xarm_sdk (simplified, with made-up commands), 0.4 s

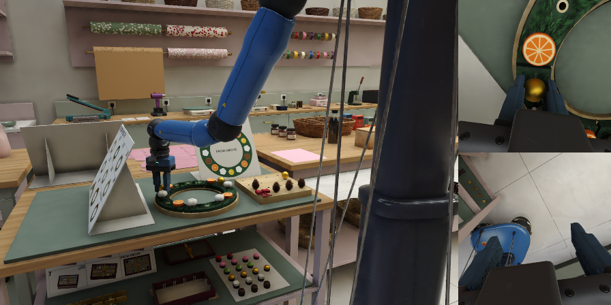R 554 -415 210, 0 0 -100, 0 -100 0, 94. L 440 561 61, 1 0 -100, -36 -93 0, 28. Base. Camera -683 404 466, 97 -8 -24, -9 -100 -1
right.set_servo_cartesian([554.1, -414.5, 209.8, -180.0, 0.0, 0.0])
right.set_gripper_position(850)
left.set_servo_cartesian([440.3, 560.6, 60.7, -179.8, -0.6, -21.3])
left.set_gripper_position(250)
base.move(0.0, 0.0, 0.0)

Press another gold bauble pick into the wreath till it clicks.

right.set_servo_cartesian([554.4, -414.5, 210.4, -180.0, 0.0, 0.0])
left.set_servo_cartesian([440.6, 560.7, 67.3, -179.9, -0.6, -21.2])
left.set_gripper_position(0)
base.move(0.3, 0.3, 0.0)
